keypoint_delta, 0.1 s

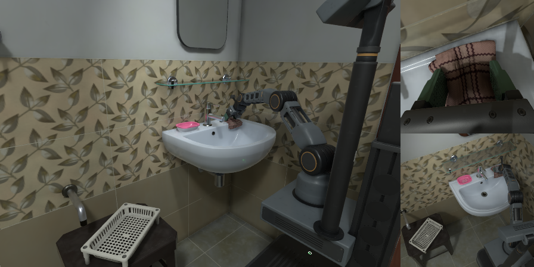R 204 352 1482, -35 73 58, 85 -1 53, 66. Camera 1195, 0 30 95, 100 -1 0

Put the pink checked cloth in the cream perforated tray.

R499507501509501502492502491
